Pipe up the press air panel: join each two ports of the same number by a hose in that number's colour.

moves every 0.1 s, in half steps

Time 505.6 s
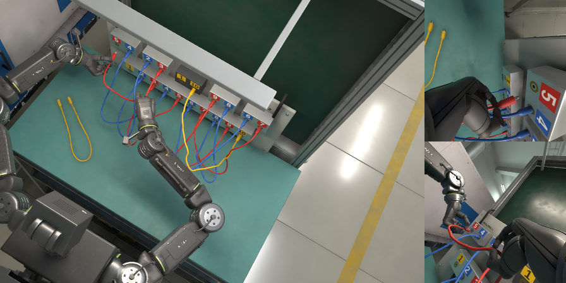C567 R488848421483569571491428568000t514531591i516545591m505538553r492536547l482535543e547854320 L463859463598514511514401496000t514469590i516456592m505462553r492464547l482465543e378832395

L505502528
L502500513504500501500
hold
hold
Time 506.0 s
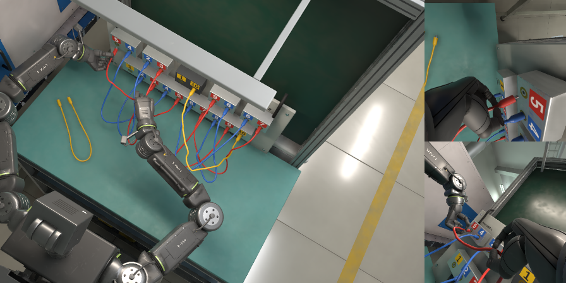C567 R487848421485568571491427568000t514531591i516545591m505538553r492536547l482535543e547855321 L464859467598514511515401492000t514469590i516456592m505462553r492464547l482465543e382832396

R503498497
hold
hold
hold
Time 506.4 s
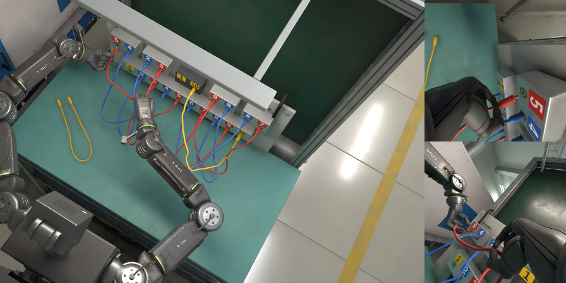C567 R487848421485568571491427568000t514531591i516545591m505538553r492536547l482535543e547855321 L464859467598514511515401492000t514469590i516456592m505462553r492464547l482465543e382832396

R503498497 L502496494
hold
hold
hold
L496498499
